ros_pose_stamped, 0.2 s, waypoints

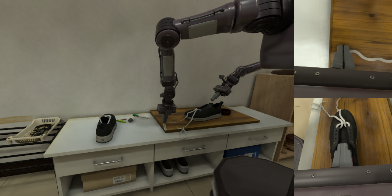R 491 -3 557, -6 76 -64, 100 7 0, 0. L 463 373 436, 25 0 -97, -1 -100 0, 1. Base. Camera -331 704 808, 94 -25 -25, -25 -97 2
right_pose: {position: {x: 0.4910, y: -0.0034, z: 0.5568}, orientation: {x: -0.618, y: -0.663, z: -0.287, w: 0.310}}
right_gripper: {position: 0.0000}
left_pose: {position: {x: 0.4626, y: 0.3735, z: 0.4361}, orientation: {x: 0.992, y: -0.004, z: 0.128, w: 0.001}}
left_gripper: {position: 0.0011}
base: {forward: 0.0000, left: 0.0000, turn_left: 0.000}

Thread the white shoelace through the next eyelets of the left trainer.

right_pose: {position: {x: 0.4909, y: -0.0033, z: 0.5563}, orientation: {x: -0.620, y: -0.662, z: -0.286, w: 0.310}}
right_gripper: {position: 0.0004}
left_pose: {position: {x: 0.4737, y: 0.3738, z: 0.4353}, orientation: {x: 0.992, y: -0.002, z: 0.130, w: 0.001}}
left_gripper: {position: 0.0131}
base: {forward: 0.0002, left: 0.0005, turn_left: 0.000}
